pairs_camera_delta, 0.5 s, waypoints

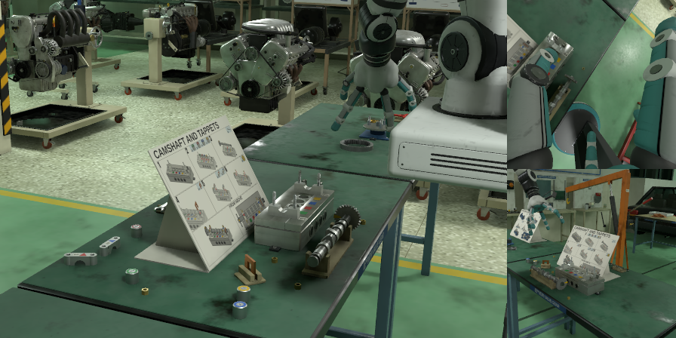R 286 -143 1657, 11 66 74, 78 40 -47, 156, tips 0 -86 147, 113 -37 129, 51 69 147, -50 69 147, -113 -37 129. Base. Camera 674, 3 -96 -29

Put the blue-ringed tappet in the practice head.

position x=-105 y=-9 z=-82 rotation rx=-7.8 ry=+4.1 rz=+12.5 grip=-35 thumb thumb_x=+0 thumb_y=+15 thumb_z=+0 index index_x=+0 index_y=+0 index_z=+0 middle middle_x=-12 middle_y=-17 middle_z=+0 ring ring_x=+12 ring_y=-17 ring_z=+0 little little_x=+0 little_y=+0 little_z=+0 | base forward=+0 left=+0 turn_left=+0.0
